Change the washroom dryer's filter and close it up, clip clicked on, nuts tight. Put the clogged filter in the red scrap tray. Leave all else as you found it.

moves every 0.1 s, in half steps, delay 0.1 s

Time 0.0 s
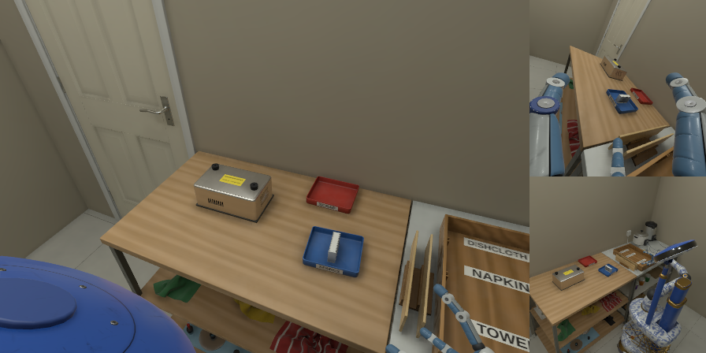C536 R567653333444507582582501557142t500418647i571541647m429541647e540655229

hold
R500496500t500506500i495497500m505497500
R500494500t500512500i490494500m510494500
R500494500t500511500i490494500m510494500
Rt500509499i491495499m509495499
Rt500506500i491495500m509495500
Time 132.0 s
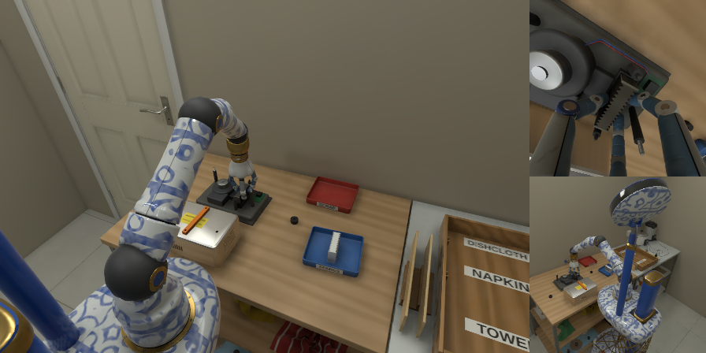C536 R472687481500600500589500455031t500476648i520513648m481513648e460578415

Rt500512494i490492493m510492493
Rt500511495i492493495m508492495
Rt500513495i493492497m507492497
Ri495492497m505491497
hold
Ri496491497
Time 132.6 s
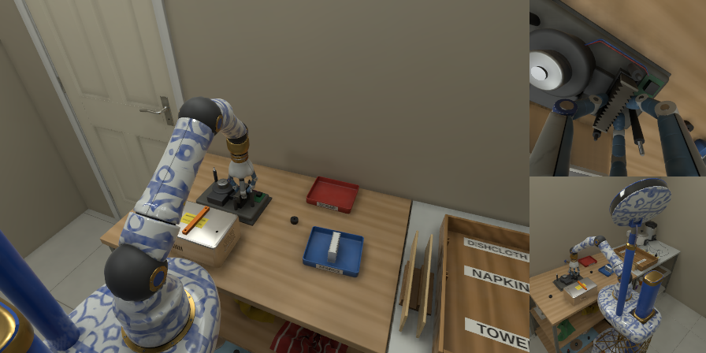C536 R472687481500600500589500455025t500476646i515511644m485511645e460578415

hold
R500490500i497491497m504491497
R500472500
R500450500
R501430499t500513495i492494496m508493495
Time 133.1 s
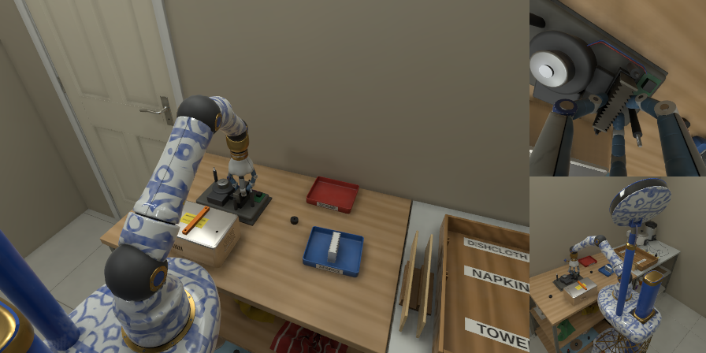C536 R472684481500600500589500455025t500476647i516511644m485511645e460576414

R504416499501494499500
R511410498503482497500
R531418498503472494500
R558434498505466493500
R578460499505464493500e536498477
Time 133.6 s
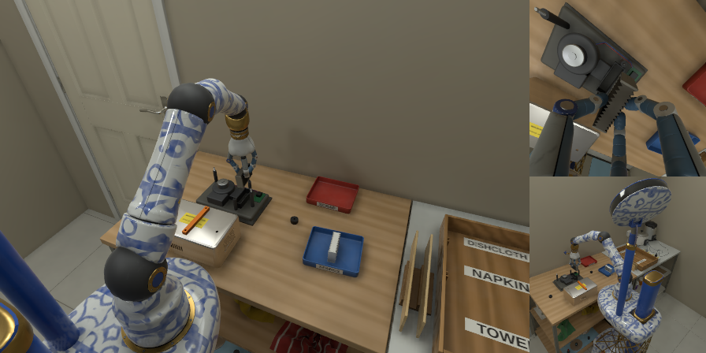C536 R476663481503600503595498468023t500476647i513511644m487511644e459567406

R591482498505464493500e546510485
R596496498503464492500
R596498498503464492500
R595500497503464492500
R598500497505464490500
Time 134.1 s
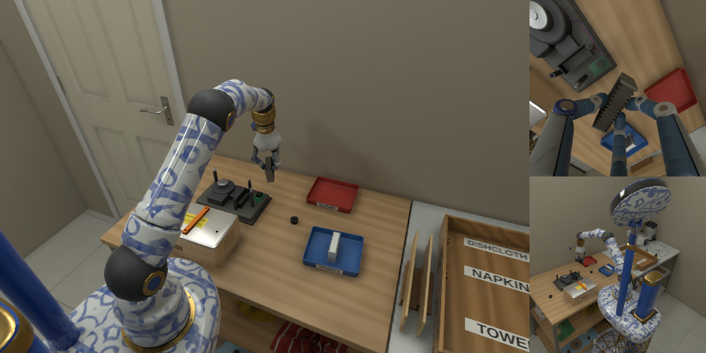C536 R500659480507599508600493501022t500476647i513511644m487511643e469569403

R596500498503466489500
R595498500503466489500
R596500498503464489500
R598500497502464487500
R596506498502466487500i496492497m505493497
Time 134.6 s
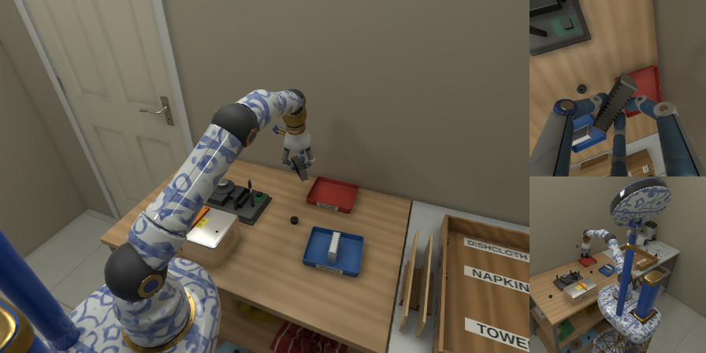C536 R526659480512598514593484532022t500476647i513511644m487511643e480577401

R592514500502466487500
R588530498502466487500
R575550499501466486500
R557568500501466486500i495493497m506493497
R534576501501468486500
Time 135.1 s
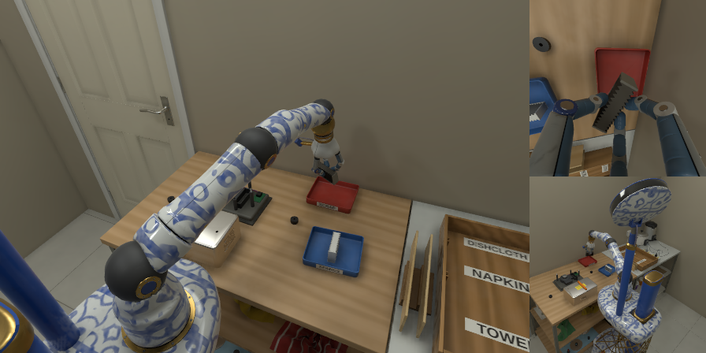C536 R548667480517597519576475559022t500476647i513511644m487511643e490592402

R517574501500476489500
R506566500502486493500
R500548500502492496500e514518495
R499524501e509510495
Re501502499
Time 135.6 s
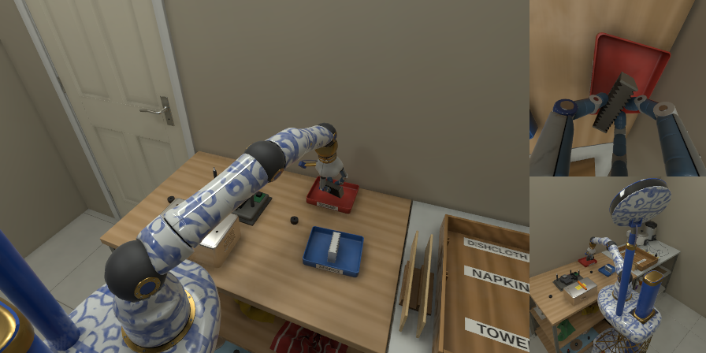C536 R552683480520595522564470571022t500476647i513511644m488511644e494600402

hold
hold
R499500499
hold
hold
R493516501
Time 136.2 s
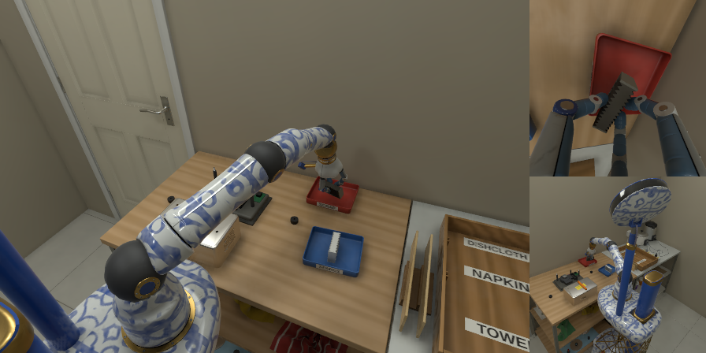C536 R552684480520595522564470571022t500476647i513511644m488511644e494600402

R487532504
R490538504
R497532503
R499526501
R499520501m504492497
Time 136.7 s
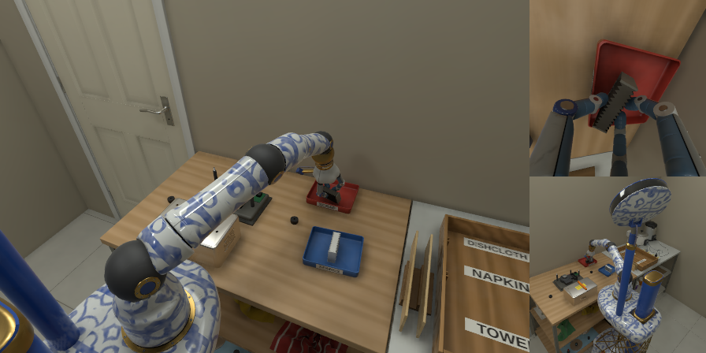C536 R550691480520595522564470571022t500476647i513511644m488511644e494603403

R500510500
hold
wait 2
Rt500509497i496495498m503494498
Rt500503499i499498499m501498499
Rt500499500i501500500m499500500
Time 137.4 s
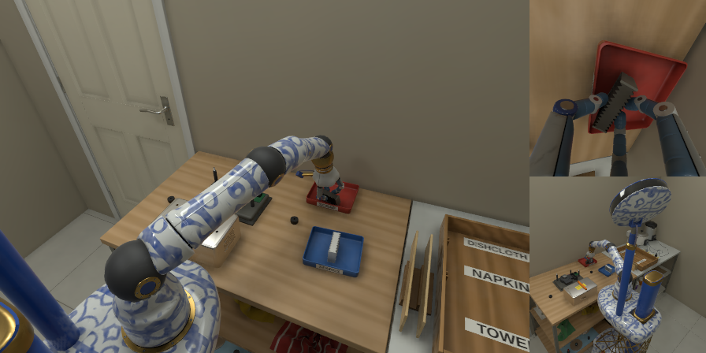C536 R550693480520595522564470571022t500476647i513511644m488511644e494605403

Ri501501500m499501500
Rt500499499i502501500m498501500
Rt500498499i503501500m498501500
Rt500495500i507503501m492503501
Rt500491500i512504502m487505502
